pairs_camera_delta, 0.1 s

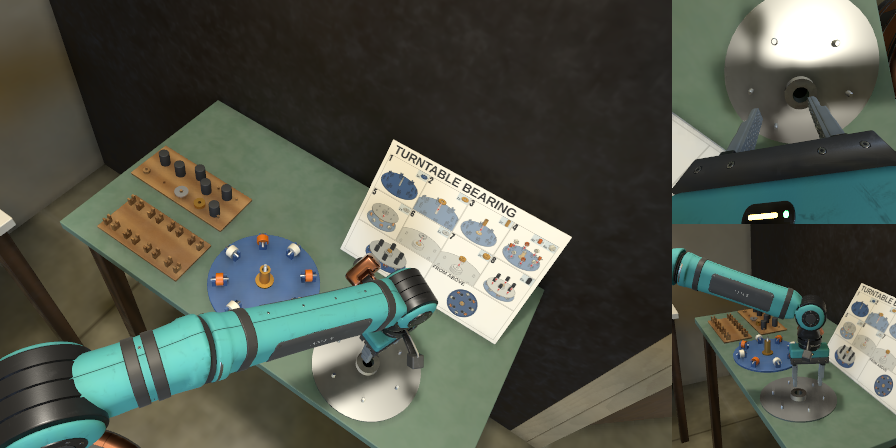R 92 256 1063, -14 57 81, -80 41 -43, 65. Camera 1847, 14 -58 -81

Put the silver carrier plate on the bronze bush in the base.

position x=-8 y=+7 z=-1 rotation rx=-0.1 ry=+0.1 rz=+0.4
